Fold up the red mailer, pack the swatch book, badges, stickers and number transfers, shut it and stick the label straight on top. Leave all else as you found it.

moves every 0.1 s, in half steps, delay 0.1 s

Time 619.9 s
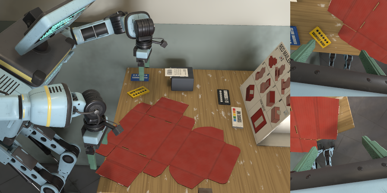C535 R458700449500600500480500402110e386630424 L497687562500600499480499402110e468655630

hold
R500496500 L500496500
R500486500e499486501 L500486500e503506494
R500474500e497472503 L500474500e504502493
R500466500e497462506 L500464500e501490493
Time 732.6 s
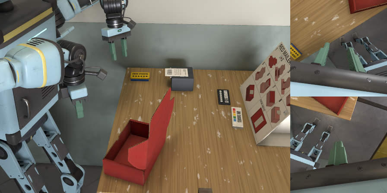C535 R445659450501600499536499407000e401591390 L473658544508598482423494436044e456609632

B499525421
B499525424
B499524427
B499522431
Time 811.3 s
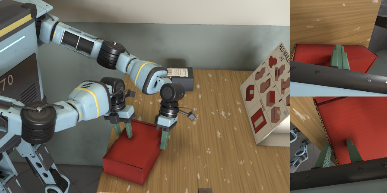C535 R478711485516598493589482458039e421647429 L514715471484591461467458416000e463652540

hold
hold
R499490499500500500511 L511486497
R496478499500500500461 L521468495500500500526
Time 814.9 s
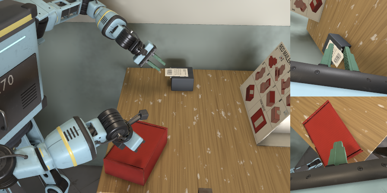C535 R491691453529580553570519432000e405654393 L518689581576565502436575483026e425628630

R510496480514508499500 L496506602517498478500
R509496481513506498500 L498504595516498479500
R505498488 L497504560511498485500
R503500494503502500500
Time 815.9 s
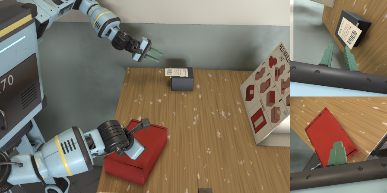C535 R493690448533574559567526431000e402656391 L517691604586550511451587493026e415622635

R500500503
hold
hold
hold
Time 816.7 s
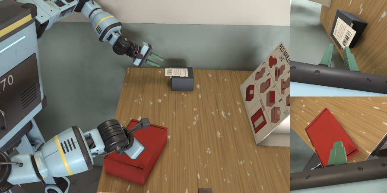C535 R493690448533574559567526431000e403656391 L518699603586550511451587493026e418625634

L528550499
L544532505
L533516503
hold
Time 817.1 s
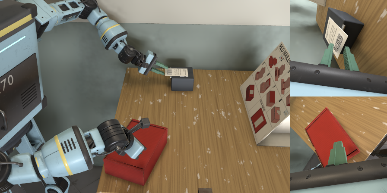C535 R493690448533574559567526430000e403656391 L524709603586550511451587493026e426633630

L500498500
L500498500500500500474
L500500500
hold
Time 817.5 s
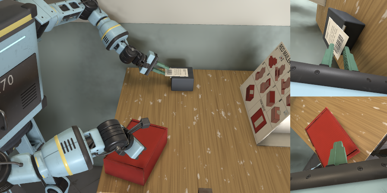C535 R493690448533574559567526431000e403656391 L525709603586550511451587493016e426633629

hold
hold
hold
L497506500
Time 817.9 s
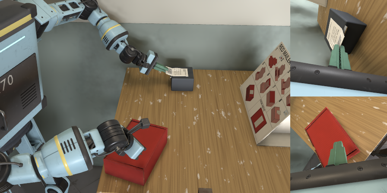C535 R493690448533574559567526431000e403656391 L525708603587548511452588495001e426633629

L490494499
L483480498
L474470498
L476460500
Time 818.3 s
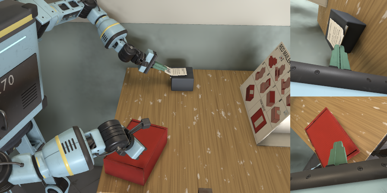C535 R493690449533574559567526431000e403656391 L523705602586549511451587494000e425631630

L460448499
L442436493e443456524
L439442466500504500500e450470519
L446460435500506500500
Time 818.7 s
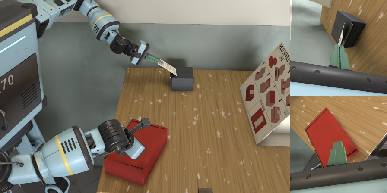C535 R493690448533574559567526431000e403656391 L513692601586550511451587493000e416624634

L459482411500506500500
L471490401500508500500
L475498396500508500500
L475498399500508500500
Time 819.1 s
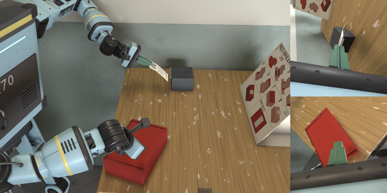C535 R493690448533574559567526431000e403656391 L504688581586550506450587496000e416624634

L474498398500510500500
L474498398500508500500
L475498396500508500500
L474498398500508500500
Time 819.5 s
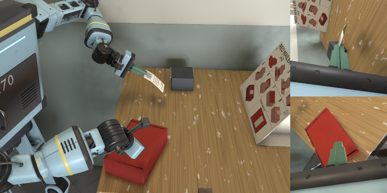C535 R493690448533574559567526431000e403656391 L498688558587550500450587499000e428632629

L474498398500508500500e568540443
L474498398500508500500
L474496398500508500500
L474498398500508500500
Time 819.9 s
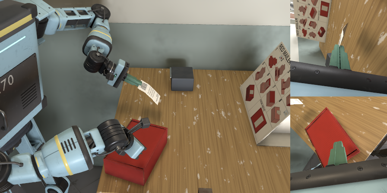C535 R493690448533574559567526430000e403656391 L492687536587550495450587503000e442641616

L475498399500508500500
L474498398500508500500e551536408
L474498398500508500500e545530403
L474496398500508500500e538528399
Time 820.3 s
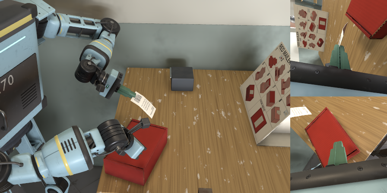C535 R493690448533574559567526431000e403656391 L486687513586550490450587506000e454651597

L474498398500510500500e529528399
L474498398500510500500e521524400
L474498398500508500500e515520397
L477502401500508500500e507516403
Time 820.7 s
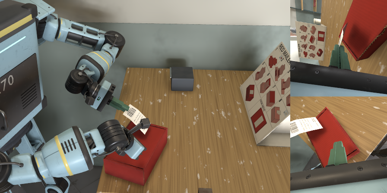C535 R493690448533574559567526431000e403656391 L481686490585550484451587509000e461657574

L493524413500508500500e499518424
L508540432e495518446
L510532463
L504512490
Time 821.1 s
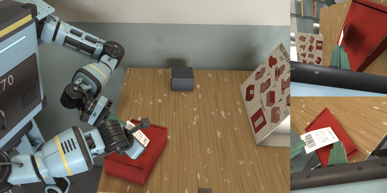C535 R493690448533574559567526431000e403656391 L480692473584550481451587511000e461661556

hold
L500500503499502501500
hold
hold
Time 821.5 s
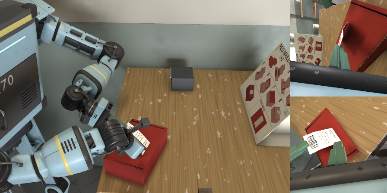C535 R493690448533574559567526431000e403656391 L480692473584550480451586511000e461662556

R505512515 L497518500
R510524531 L496536502
R512530540 L492542503
R513528539 L489540506
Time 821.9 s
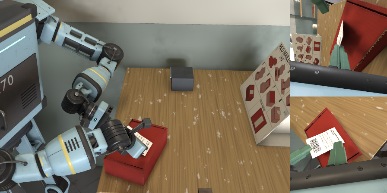C535 R494693453532574559567526431000e404657393 L479697473584550480451586511000e460663556

R513528539500498500500e517504529 L487542505
R512530538e516504530 L490536505
R514540545e515512538 L493522502
R512550549 L499508501
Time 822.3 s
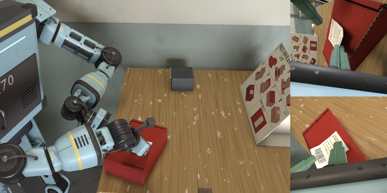C535 R497700461532574559568526431000e407659400 L477705474584550480451586511000e458668557

R509542532
R502522510
R500514500
R499514499
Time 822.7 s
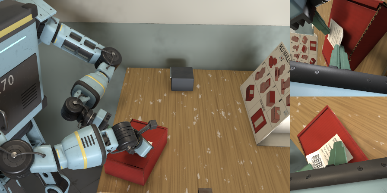C535 R499707467532574559568526431000e409662407 L477706474584550480451586511000e457668557

R499514499 L500500500500500500500
hold
hold
L500498500500500500514
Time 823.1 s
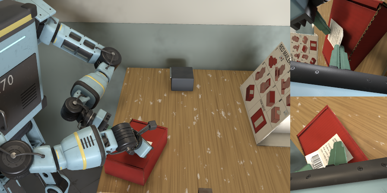C535 R499708467533573560568526431000e409662407 L477706474584550480451587511000e457668557

L497492500500500500509
L487486502
L476480505
L472478507
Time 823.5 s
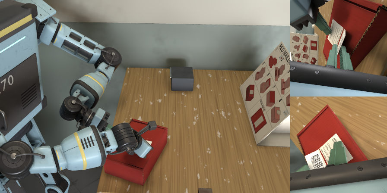C535 R498708467532573560568526431000e409663407 L475704474584550480451587512008e458668556

L479482505499502501492e503494500
L492490500496512507500e508482524
L506494500494526513500e512472552
L511496499492532515500
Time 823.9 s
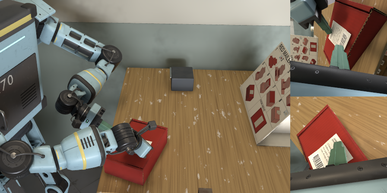C535 R498708467532573560568526431000e409662407 L471701475581553474449585513000e458667558

L511498499492532515500
L513494498492534515500
L513498498492532515500
L519516493495520509500
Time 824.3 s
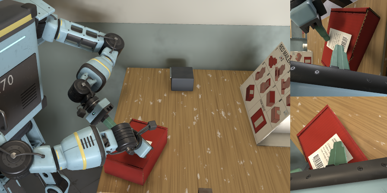C535 R498708467532573560568526431000e409663407 L474700475565559452444580522000e460659573

L526532489499506504500
L518532492
L506524497
L500520500
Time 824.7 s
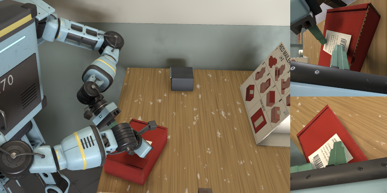C535 R498708467532573560568526431000e409663407 L477706473561560448443579524000e460659577

R499512499 L500518500
R486510504 L503512500
R469510510
R458510516
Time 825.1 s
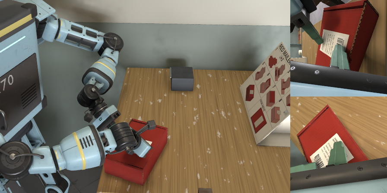C535 R497708468533573559568525431000e408663406 L477708473561560448443579524000e459660577

R454510518 L503504500
R456508519
R460508518
R472506513
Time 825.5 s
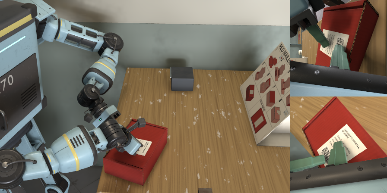C535 R489708471533574559568525431000e404665401 L477708473561560448443579524000e459660577

hold
hold
hold
R492474485497502503540 L499468518502500504540e509472517
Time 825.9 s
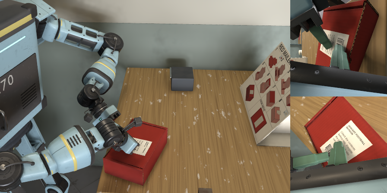C535 R487708472533574559568525431000e403666400 L477708473561560448443579524000e459660577

R484446464496506504540 L501436541505498507540e512448538
R480436444492510506540 L506432562506498508540e504438558
R474450436489512509540 L510448579509498514540
R475458432488514511528e485460451 L514456589509498517532
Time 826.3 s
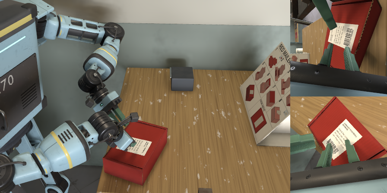C535 R483698463533578554563524426039e401661393 L478697484558565451439575526035e460651584

R477454430488516511500e485456454 L517456588511496515500
R475456432488516511500e482460460 L516456587511496515500
R474456430486514509500 L516456587511498515500
R474456430486514509500 L514456589509498517500
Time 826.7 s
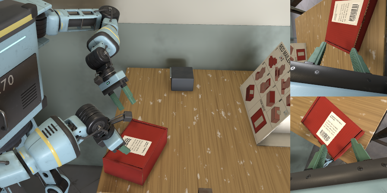C535 R478688448533585542552521417060e397653383 L481687503551575457430565530059e455638602

R476460435488514511500 L512460582508498515500
R487476461493508507500 L507474549506498508500
R497492489497502503500
R501502499 L503502500
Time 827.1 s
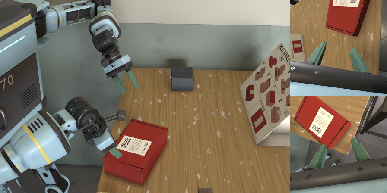C535 R473680437531589533544517412060e394646377 L483679517545581462425557532059e446630614

hold
hold
hold
hold
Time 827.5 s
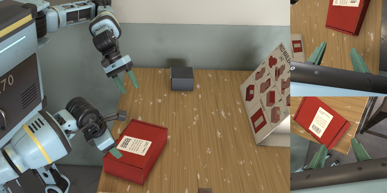C535 R474680437531589533544517412060e394646377 L484680517545581462425557532059e446630614

L500502500
hold
R500500500 L499502501
hold
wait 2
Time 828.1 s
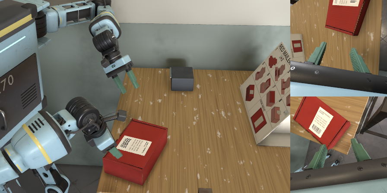C535 R474680437531589533544517412060e394646377 L483680517545581462425557532059e446630614

hold
hold
hold
hold
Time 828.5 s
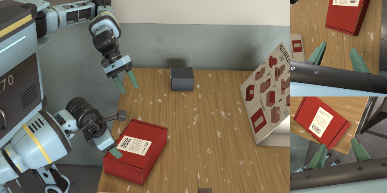C535 R474680437531589533544517412060e394646377 L483680517545581462425557532059e446630614

hold
